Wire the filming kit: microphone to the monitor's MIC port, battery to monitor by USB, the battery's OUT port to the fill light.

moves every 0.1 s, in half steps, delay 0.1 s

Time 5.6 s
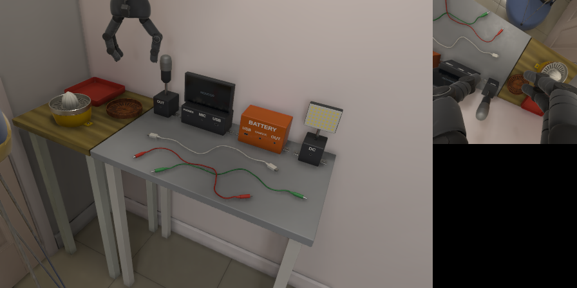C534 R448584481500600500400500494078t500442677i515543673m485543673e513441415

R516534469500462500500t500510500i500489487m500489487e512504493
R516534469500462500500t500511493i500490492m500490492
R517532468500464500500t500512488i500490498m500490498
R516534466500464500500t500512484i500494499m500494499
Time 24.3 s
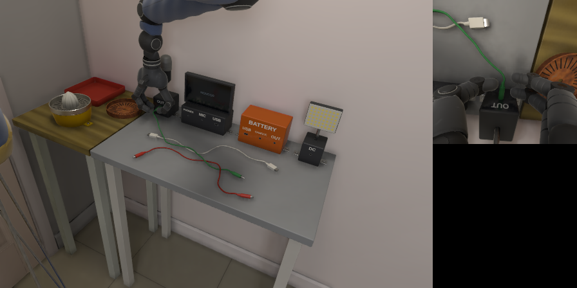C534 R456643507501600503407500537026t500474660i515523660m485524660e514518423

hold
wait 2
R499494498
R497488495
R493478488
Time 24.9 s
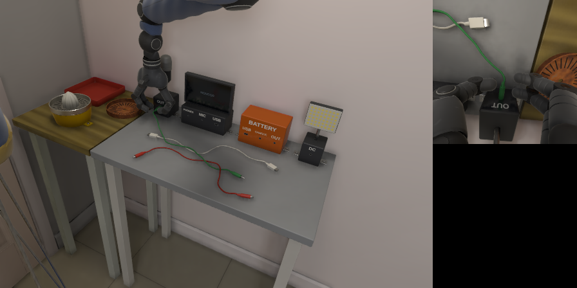C534 R456643507501600503407500537029t500474659i515525660m485525660e514517423

R491464478
R495460465500506500500
R504466455498514501500
R518478451498522501500e538482474
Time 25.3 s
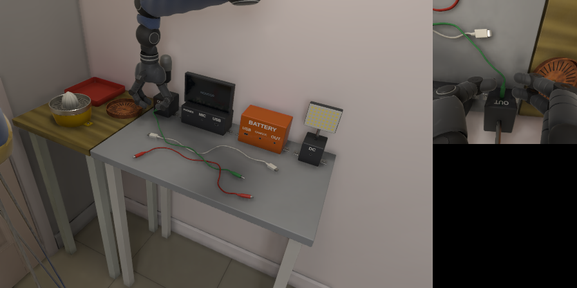C534 R456636501501600503408500540029t500474659i515525660m485525660e520514419

R536490452498528501500e537468477
R546498452497532499500e540478470
R550502452497536499500e544504461
R551502454498536501500e547514454
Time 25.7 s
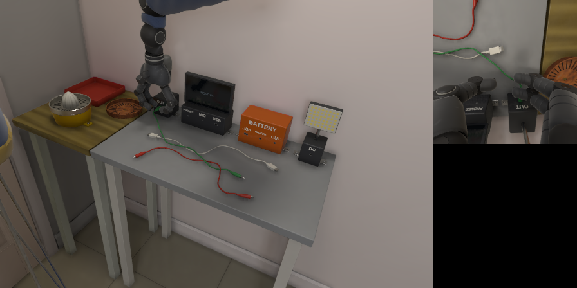C534 R464634490502600502419500559029t500474659i515525660m485525660e530510412

R551502454498536501500e546512452
R551504454498536501500
R548504453500536500500
R548502453500536500500
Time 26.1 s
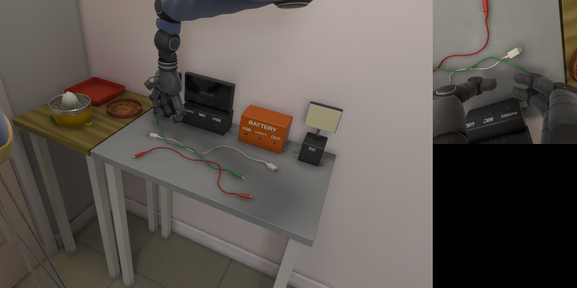C534 R476635480501600501439500579029t500474659i515525660m485525660e540513400

R549502455497534499500
R551502456497534499500e534490457
R549504455500536500500e535470459
R549502455500536500500e537476453
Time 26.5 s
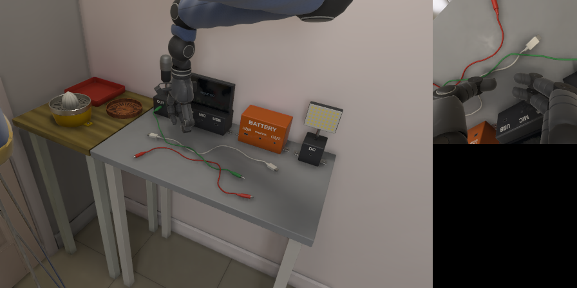C534 R488636470501600501462500593029t500474659i515525660m485525660e549510389

R550502452498536501500
R552500455498536501500
R551502454500536500500
R551504454500536500500
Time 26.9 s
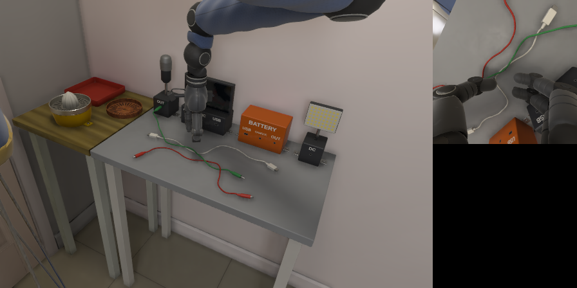C534 R499637459501600500490500599029t500474659i515525660m485525660e557511376

R548504453498534501500e529504441
R548502453498534501500
R549502455499536498500
R551504454499536498500
